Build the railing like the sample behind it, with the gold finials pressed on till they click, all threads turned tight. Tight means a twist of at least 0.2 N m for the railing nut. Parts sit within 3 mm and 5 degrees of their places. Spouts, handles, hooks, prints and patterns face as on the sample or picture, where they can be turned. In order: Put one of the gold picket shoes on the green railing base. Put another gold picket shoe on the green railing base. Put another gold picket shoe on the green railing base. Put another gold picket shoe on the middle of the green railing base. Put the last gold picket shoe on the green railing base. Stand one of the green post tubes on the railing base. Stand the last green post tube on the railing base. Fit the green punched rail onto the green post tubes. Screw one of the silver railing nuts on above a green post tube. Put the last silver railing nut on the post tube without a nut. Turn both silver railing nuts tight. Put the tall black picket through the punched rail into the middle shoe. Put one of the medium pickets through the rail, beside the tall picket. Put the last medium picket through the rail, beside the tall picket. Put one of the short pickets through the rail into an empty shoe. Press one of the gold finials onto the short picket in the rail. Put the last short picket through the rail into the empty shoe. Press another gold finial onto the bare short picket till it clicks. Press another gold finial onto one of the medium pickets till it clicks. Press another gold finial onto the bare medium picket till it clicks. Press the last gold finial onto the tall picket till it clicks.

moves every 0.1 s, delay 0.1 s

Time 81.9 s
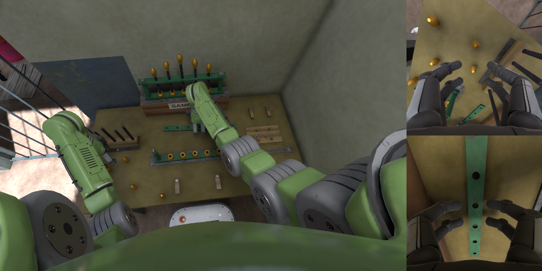C564 R493706365500600500506500400040t518472630i518528631m482528631r482472631e526627297 L401679315500600500444500583046t518531647i518469647m482470647r482530647e443629252

R503508498
R502507499500501500500
R502507498
R501505499
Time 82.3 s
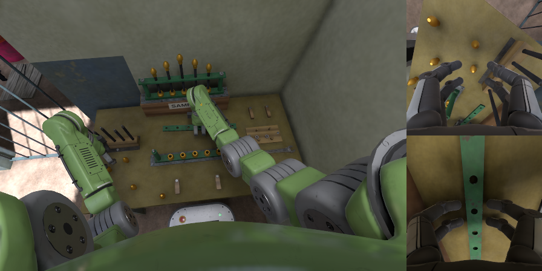C564 R494710365501600500503500400040t518472630i518528631m482528631r482472631e526628297 L401679315500600500444500583046t518531647i518469647m482470647r482530647e443629252

R500504499
hold
R501502499
hold
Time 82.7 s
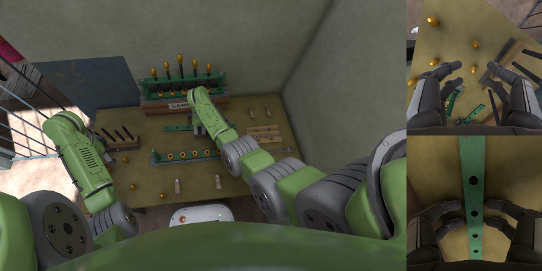C564 R494711365500600500503500400040t518472630i518528630m482528630r482473630e526628298 L401679315500600500444500583046t518531647i518469647m482470647r482530647e442629252

Rm500499500
hold
Rt500506500i500494500m500494500r500506500
R501502498t500511500i500488500m500489500r500511500
R501503498t500511500i500488500m500488500r500512500
